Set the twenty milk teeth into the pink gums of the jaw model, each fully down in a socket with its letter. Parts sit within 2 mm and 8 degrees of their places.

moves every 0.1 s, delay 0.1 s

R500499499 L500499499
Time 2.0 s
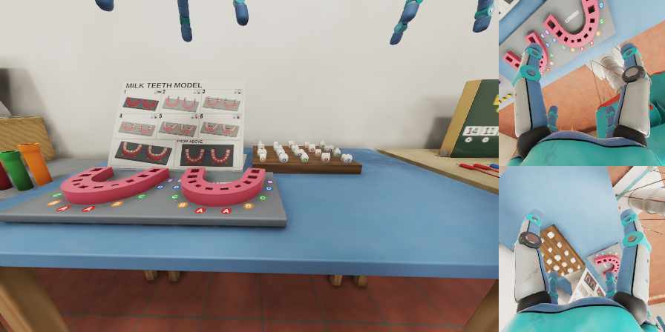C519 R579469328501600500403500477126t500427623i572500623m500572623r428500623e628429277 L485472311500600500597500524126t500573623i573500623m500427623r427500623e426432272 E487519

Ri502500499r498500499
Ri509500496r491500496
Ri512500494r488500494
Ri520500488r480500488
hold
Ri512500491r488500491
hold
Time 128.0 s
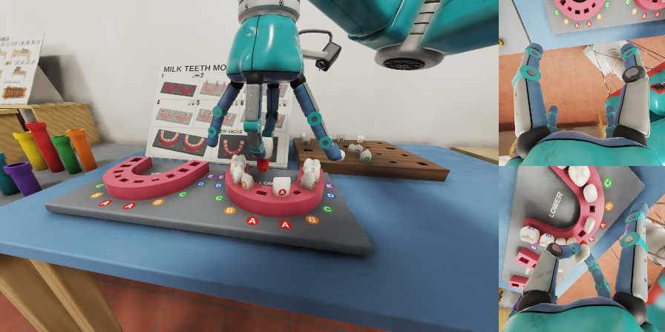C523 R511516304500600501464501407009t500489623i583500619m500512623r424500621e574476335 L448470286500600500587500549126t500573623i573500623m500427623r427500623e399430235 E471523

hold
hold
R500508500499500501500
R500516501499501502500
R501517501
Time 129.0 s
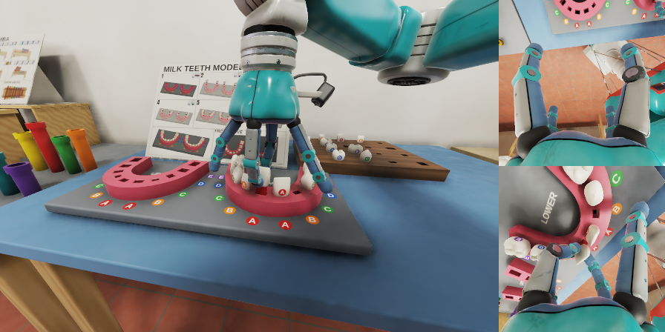C523 R510527304499600499463499407009t500489623i583500619m500512623r424500621e576482335 L448470286500600500587500549126t500573623i573500623m500427623r427500623e399430235 E471523

R501507499
R500504499
R500501500
hold
hold
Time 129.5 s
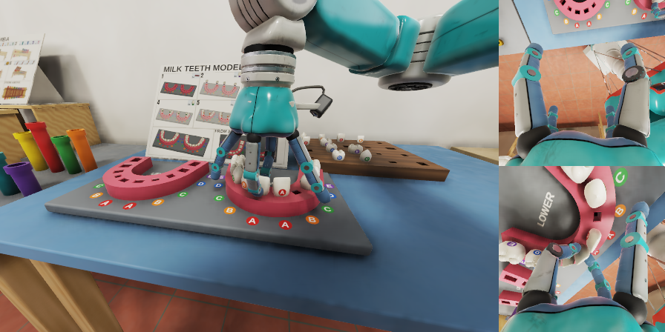C523 R511530304498600499463499407009t500489623i583500619m500512623r424500621e576485334 L448470286500600500587500549126t500573623i573500623m500427623r427500623e399430235 E471523

Rt500508496i501500499m500489494
Rt500503499i501500500m500496499
Rt500499500m500501500
R500498499t500498500i501500499m500502500
R500496499t500497500m500503500
R501493499t500496500i499500501m500504500
R501487499t500488500i506500496m500511500r491500495
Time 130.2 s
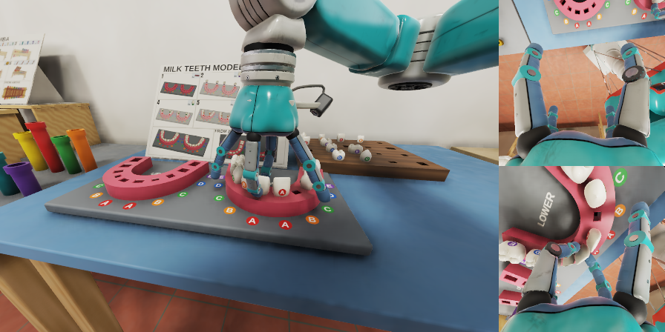C523 R511529304499600499463499407014t500487623i583500619m500514623r424500621e576484334 L448470286500600500587500549126t500573623i573500623m500427623r427500623e399430235 E471523

R501482500t500483500i510500493m500516500r486500492
R505482501t500486500i506500495
R512483503r487500492e514486500
R521482507i505500496r491500494
R529482510500500499500i507500495r494500495
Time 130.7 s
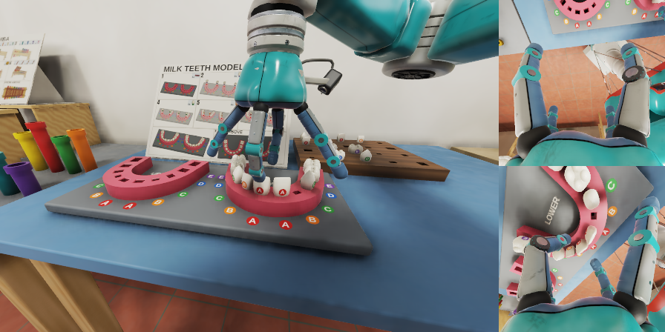C523 R514520306498600500463499407047t500469623i590500614m500530623r408500612e582477334 L448470286500600500587500549126t500573623i573500623m500427623r427500623e399430235 E471523

R540487514
R548492517r499500499
R551495518r498500498
R551495518i502500498r498500498
R550495518r497500497
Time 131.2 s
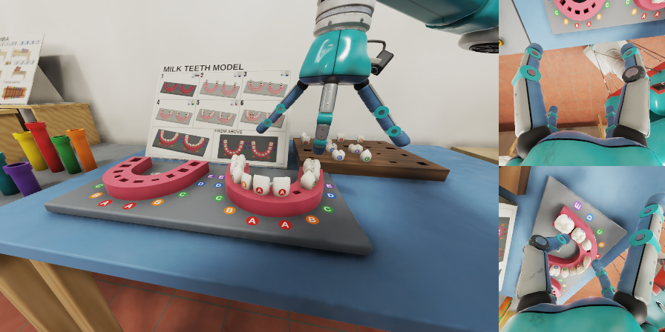C523 R535515314499600499462499407048t500469623i595500610m500531623r407500611e606470326 L448470286500600500587500549126t500573623i573500623m500427623r427500623e399430235 E471523

R550495519
R551495519r497500497
R551495519
R551494519501500499500
R551494519
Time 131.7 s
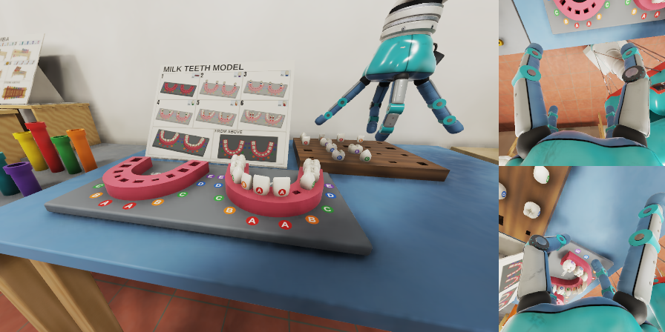C523 R563513324499600499462499407048t500469623i595500610m500531623r408500612e631452301 L448470286500600500587500549126t500573623i573500623m500427623r427500623e399430235 E471523

R550495519r494500495e506472463
R551495519
R551495519r497500497
R550495518500500499500r498500498
R544495516
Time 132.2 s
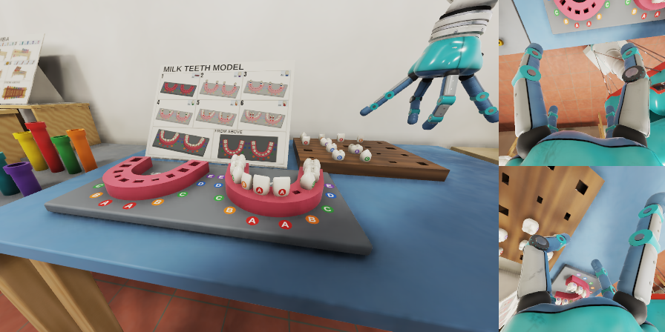C523 R592511335500600499462499407048t500469623i595500610m500531623r404500609e635437281 L448470286500600500587500549126t500573623i573500623m500427623r427500623e399430235 E471523

R537495513r497500497
R526495509
R516495505
R508497502r498500498
hold
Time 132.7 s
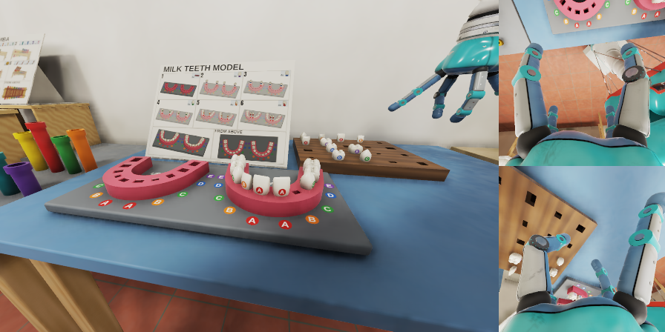C523 R609509342500600499462499407048t500469623i595500610m500531623r406500610e635435278 L448470286500600500587500549126t500573623i573500623m500427623r427500623e399430235 E471523

hold
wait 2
B500500505
Rr498500498 B500500518
R499499500 B500500536
B500501551
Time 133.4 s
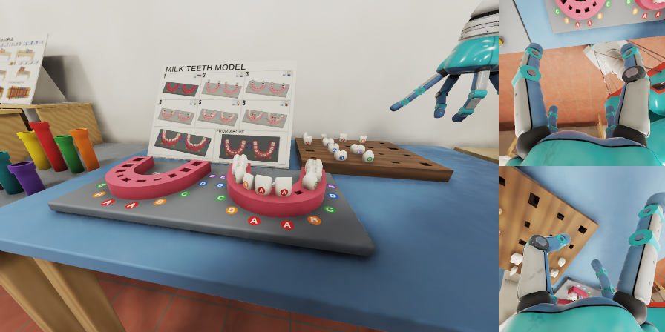C523 R610509342501600499462499407048t500469623i595500610m500531623r406500611e635435278 L448470286500600500587500549126t500573623i573500623m500427623r427500623e399430235 E471523

L499499499 B500502558
R499499501r498500498 B500503557
L500499499 B500505548
R501499499 L500499500 B500507531
Rr498500498 B500508514
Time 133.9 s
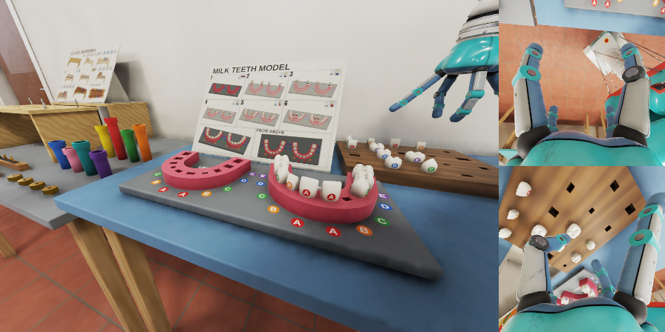C523 R609509342501600499462499407048t500469623i595500610m500531623r408500612e634435279 L448470286500600500587500549126t500573623i573500623m500427623r427500623e399430234 E471523

R502498498r496500496 L502499500
R502498498 L502498499
hold
hold
B500500500
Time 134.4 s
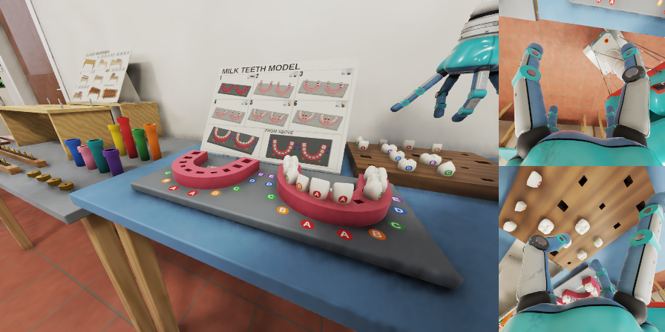C523 R610509342501600499462499407048t500469623i595500610m500531623r408500612e635435278 L448470286500600500587500549126t500573623i573500623m500427623r427500623e399430235 E471523

R500501499
R500505499
R501509499
R501511499
R501515499
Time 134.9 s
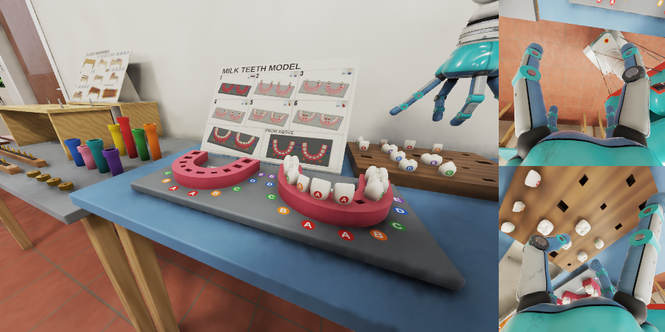C523 R610511342501600499462499407048t500469623i595500610m500531623r408500612e635435279 L448470286500600500587500549126t500573623i573500623m500427623r427500623e399430235 E471523

R501518498
R500517499
R500514499
R500511499
R501508499
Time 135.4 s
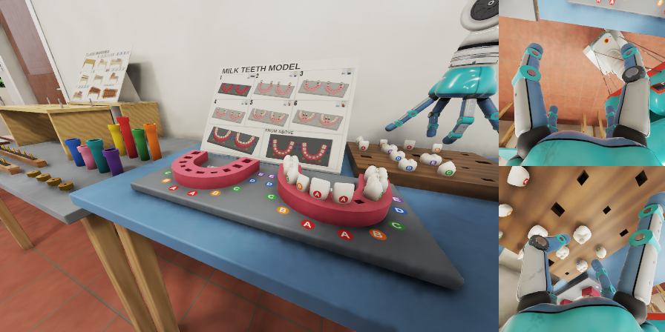C523 R610520342501600499462499407048t500469623i595500610m500531623r408500612e635437281 L448470286500600500587500549126t500573623i573500623m500427623r427500623e399430235 E471523

R501505500
R500503500
R500501499500501499500
hold
hold
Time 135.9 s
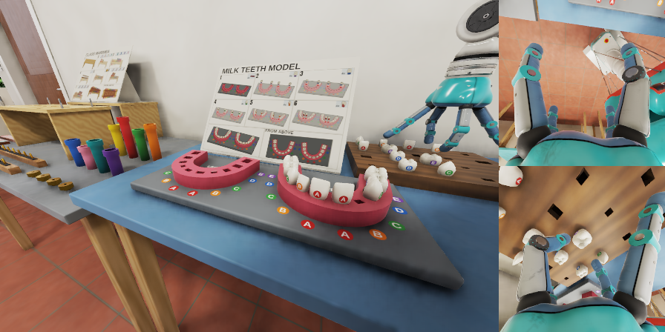C523 R610524342501600499462499408048t500469623i595500610m500531623r408500612e635438283 L448470286500600500587500549126t500573623i573500623m500427623r427500623e399430235 E471523

hold
hold
R501510500501499501500t500505500m500495500
R502520500
R502519500t500505500m500495500
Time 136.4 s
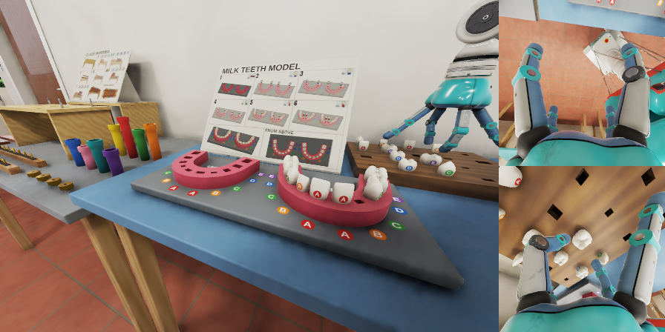C523 R610526342501600499462500407047t500470623i595500610m500530623r408500612e635439283 L448470286500600500587500549126t500573623i573500623m500427623r427500623e399430235 E471523

R501513500t500505500m500494500
R500507500t500505500m500494500
R500503499t500505500m500494500
Rt500505500m500494500
Rt500505500m500494500
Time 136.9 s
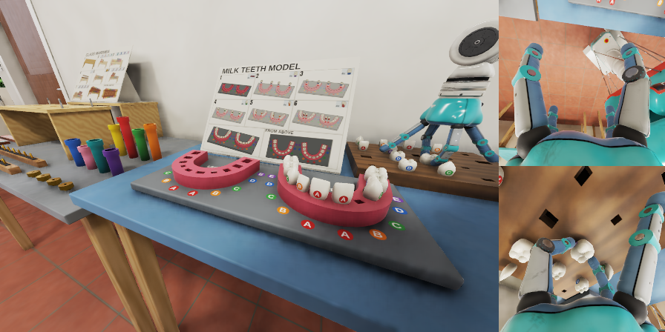C523 R611533342501600499462500407029t500479623i595500610m500521623r408500612e635441286 L448470286500600500587500549126t500573623i573500623m500427623r427500623e399430235 E471523

Rt500505500m500494500
R501499500t500503499i501500499m500495498
Rt500507497i499500500m500490495r498500498
Rt500510494i496500503m500484491r501500501
R500495499i495500504r503500503
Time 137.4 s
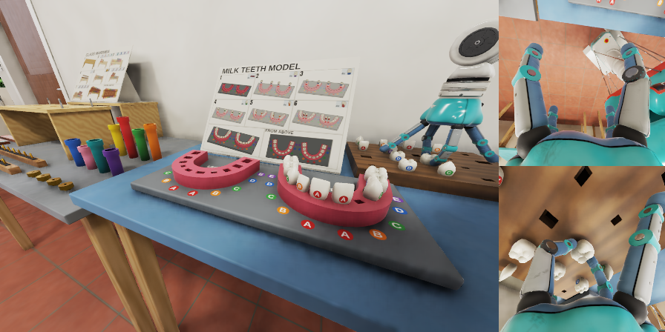C523 R611533342501600499462500407024t500481624i594500610m500519624r408500612e635441286 L448470286500600500587500549126t500573623i573500623m500427623r427500623e399430235 E471523

R500490499t500512494i495500504m500484492r504500503
R500485499t500512495i497500502r504500503
R499482500i498500501r504500503
R495479499500495500500r504500503
R489478497500490500500i497500502r502500502
